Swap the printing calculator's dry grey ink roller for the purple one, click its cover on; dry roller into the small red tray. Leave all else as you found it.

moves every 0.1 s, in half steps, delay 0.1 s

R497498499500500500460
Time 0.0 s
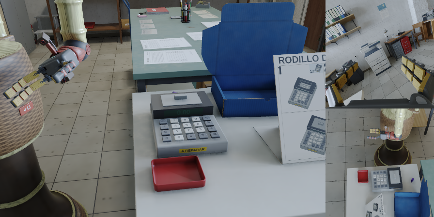C529 R418561393490507401409540512132e416452461

R506500506502500499460
R520502516503498501460
R537502531514494503500
R553504544529488505500
R560502549545480507460
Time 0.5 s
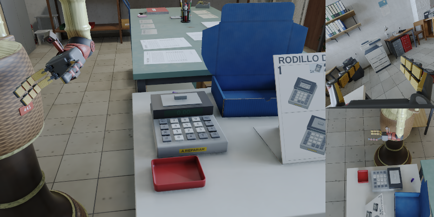C529 R424562397493513401408538511123e416451464

R558502546557474511460
R552500540562468515460
R550498537561462517460
R551500538555456519460
R555502541550450522460
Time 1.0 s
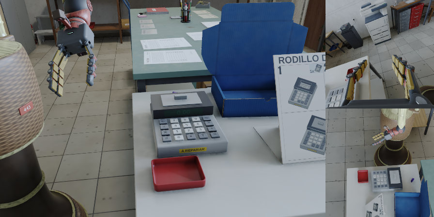C529 R439564409513558420403522501078e397427464

R562504543541446523460
R565506546536442522465
R567510547532438520500
R567510547529434515500
R567510547527432509500
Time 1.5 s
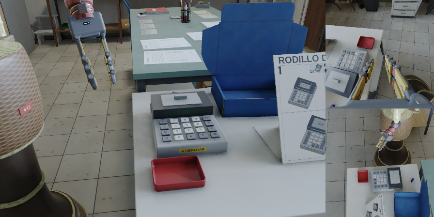C529 R456566422530584454410509458033e386416457

R565510546525430503500
R562510543522434497500
R551508538517442494500
R547508536513446491500
R548510538508444487500
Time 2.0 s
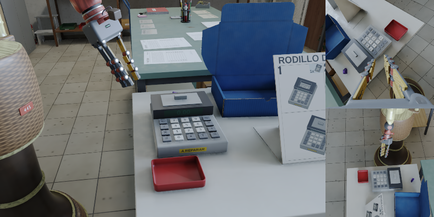C529 R472570434544589492446520418030e385419451

R555512541504442483500
R565514548494442480500
R574514555480442477500
R575518561470450476500
R573516565467462479500
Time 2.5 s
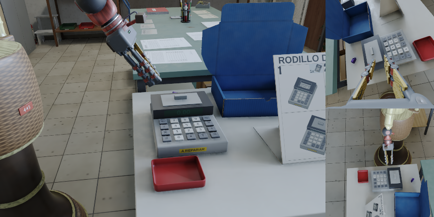C529 R491575448556582512500515401030e381441452

R563512557473476484500
R553508544483486489500
R537506528492494495500
R523504516
R512500507
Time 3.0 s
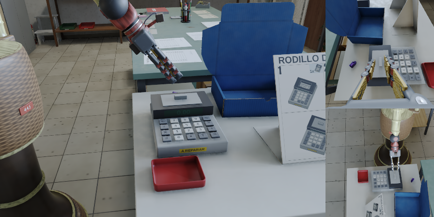C529 R503577459560579508513500401030e386448457

R501498502501500497500
hold
hold
hold
R499498498
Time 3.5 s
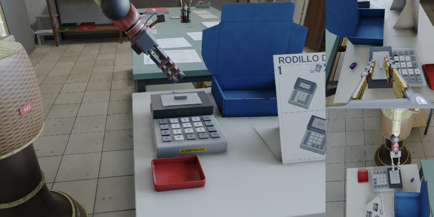C529 R504578460561579508513500401030e387450457

hold
hold
hold
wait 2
R494494499
R493492497
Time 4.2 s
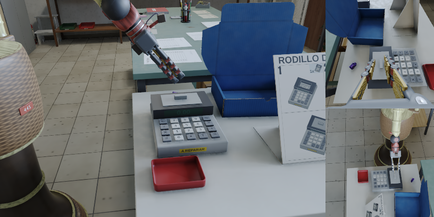C529 R504578459561579508513500401030e387450457

hold
hold
hold
R505508497
R509520496499500496500
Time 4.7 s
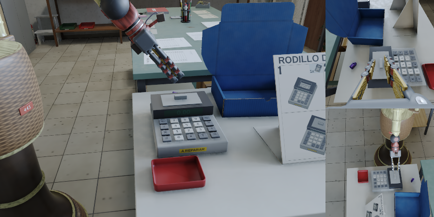C529 R504577459561579508513500401030e386449457

R509526496500500493500
R505524497502500492500
R504520495502500492500e501542497
R502524496502500492500e514528496
R505526497500500493500e521522496
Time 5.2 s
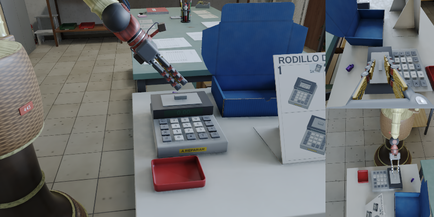C529 R507584459565575509513500401030e385460457

R502532496499500496500
R499534496e521530499
R496528498501502497500e521520499
R497516499
hold
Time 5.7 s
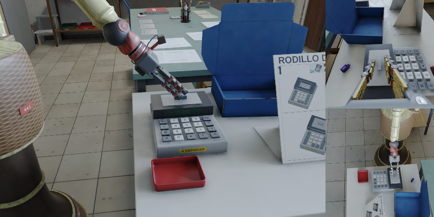C529 R508593458568573509512500401030e389465457

R496498498
hold
R496498498500500500470
hold
R497496499
hold
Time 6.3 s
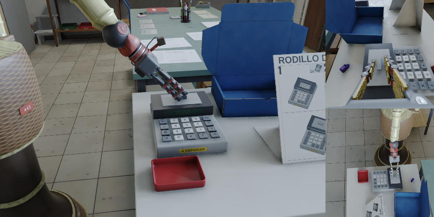C529 R508594458568573508512500401027e389466457

hold
hold
hold
hold
hold
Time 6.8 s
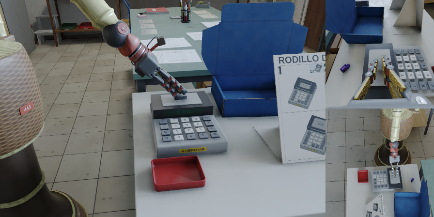C529 R508594458568573509513500401013e389466457

hold
R498488497
R498478497
R497464495
R501452490
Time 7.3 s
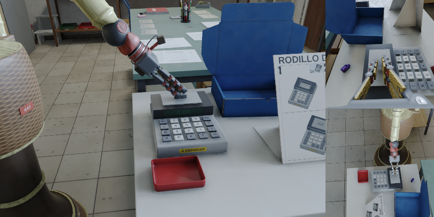C529 R507591458568573509513500401013e388463456

R512454471503500501500
R523464444506502501500
R536478417511508502500
R544484400514514503500
R547488393514520503500
